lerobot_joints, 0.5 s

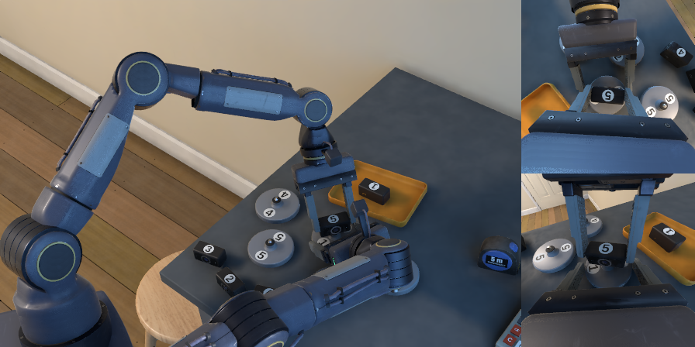R joints -22 92 -4 26 48 69 79, 584 247 888, -23 82 -52, 96 27 0, 89. L joints 31 50 30 67 -14 67 -93, 581 255 927, 2 -50 -87, -100 -4 0, 59. Torso joints 524. Camera 357 -824 2162, 7 71 -70, 97 -20 -11
{"right_j1.pos": -22.4, "right_j2.pos": 91.8, "right_j3.pos": -4.4, "right_j4.pos": 25.8, "right_j5.pos": 47.6, "right_j6.pos": 69.4, "right_j7.pos": 79.1, "right_grip.pos": 81, "left_j1.pos": 30.6, "left_j2.pos": 50.3, "left_j3.pos": 29.8, "left_j4.pos": 67.4, "left_j5.pos": -13.6, "left_j6.pos": 67.4, "left_j7.pos": -92.9, "left_grip.pos": 54, "t1.pos": 524.2}

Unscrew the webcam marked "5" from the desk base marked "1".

{"right_j1.pos": -22.4, "right_j2.pos": 91.7, "right_j3.pos": -4.4, "right_j4.pos": 25.9, "right_j5.pos": 47.7, "right_j6.pos": 69.2, "right_j7.pos": 79.4, "right_grip.pos": 67, "left_j1.pos": 22.8, "left_j2.pos": 35.9, "left_j3.pos": 14.6, "left_j4.pos": 92.8, "left_j5.pos": -9.1, "left_j6.pos": 29.4, "left_j7.pos": -47.4, "left_grip.pos": 43, "t1.pos": 524.1}
